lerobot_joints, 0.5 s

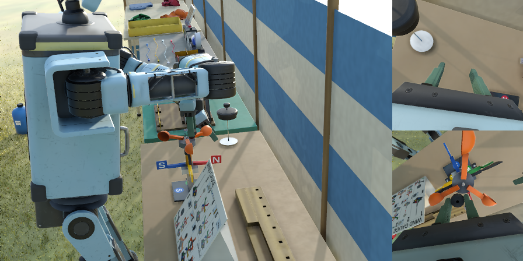R joints 94 0 -101 95 -95 80 -59, 334 81 962, 1 0 -100, 42 91 0, 30. L joints 57 57 -82 101 -141 46 50, 476 308 823, 49 -10 -87, -17 -99 2, 60. Torso joints 516. Base. Camera -43 -1413 1644, 23 88 -41, 96 -28 -7
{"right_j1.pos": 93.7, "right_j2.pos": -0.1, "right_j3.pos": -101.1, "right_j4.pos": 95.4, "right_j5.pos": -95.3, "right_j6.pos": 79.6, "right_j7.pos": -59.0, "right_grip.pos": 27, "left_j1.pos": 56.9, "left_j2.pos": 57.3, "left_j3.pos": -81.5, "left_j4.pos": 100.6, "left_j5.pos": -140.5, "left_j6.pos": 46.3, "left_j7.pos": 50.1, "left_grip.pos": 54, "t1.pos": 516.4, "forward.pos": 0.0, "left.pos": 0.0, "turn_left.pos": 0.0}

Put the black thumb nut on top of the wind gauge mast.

{"right_j1.pos": 93.6, "right_j2.pos": -2.6, "right_j3.pos": -100.8, "right_j4.pos": 94.2, "right_j5.pos": -95.3, "right_j6.pos": 79.7, "right_j7.pos": -59.6, "right_grip.pos": 20, "left_j1.pos": 56.9, "left_j2.pos": 57.3, "left_j3.pos": -81.5, "left_j4.pos": 100.6, "left_j5.pos": -140.5, "left_j6.pos": 46.3, "left_j7.pos": 50.1, "left_grip.pos": 54, "t1.pos": 516.4, "forward.pos": 0.0, "left.pos": 0.0, "turn_left.pos": 0.0}
